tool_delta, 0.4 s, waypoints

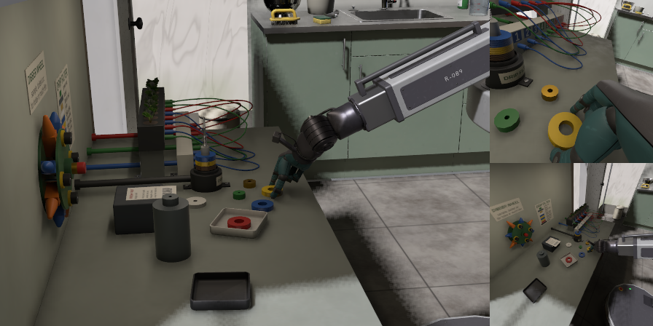R 61 673 1701, -44 90 -4, -3 3 100, 35, tips 16 9 122, 16 85 123, 7 33 73, -8 29 67, -17 30 58. Camera 1486, -1 33 94, 100 2 0

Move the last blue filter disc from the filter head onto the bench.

R628522407505500490507t498497500i499503500m500504512r499503511l499502511
